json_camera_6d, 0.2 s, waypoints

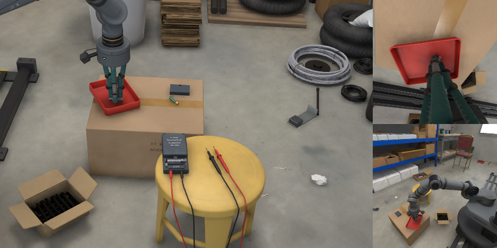R -227 -91 1734, -5 78 63, 89 32 -33, 17. Base. Camera 1243, 5 -78 -62
{"arm": {"position": [-0.227, -0.091, 1.734], "rotation": [0.452, -0.547, 0.705, 0.891, 0.317, -0.326], "gripper": 0.017}, "base": [0.000, 0.000, 0.000]}

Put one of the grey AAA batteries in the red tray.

{"arm": {"position": [-0.228, -0.087, 1.738], "rotation": [0.452, -0.547, 0.705, 0.891, 0.317, -0.326], "gripper": 0.009}, "base": [0.000, 0.000, 0.000]}
